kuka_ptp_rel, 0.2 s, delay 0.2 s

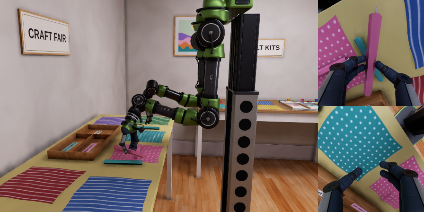R joints -14 -9 121 -32 -86 -131, 437 -190 923, 0 0 -100, -77 64 0, 39, tips 0 -29 145, 12 28 146, -12 28 146. L joints -9 -6 110 -38 -85 -115, 462 233 881, 4 2 -100, 52 85 4, 19, tips 0 17 145, 12 -19 147, -12 -19 147. Torso joints 689. Base. Camera 232 1443 1326, 7 -98 -18, -100 -7 1

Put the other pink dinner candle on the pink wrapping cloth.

R: GRIP(40.2)
L: PTP_REL {A1 -3.13, A2 -2.07, A3 1.87, A4 1.24, A5 3.44, A6 -3.69}
L: GRIP(4.0)
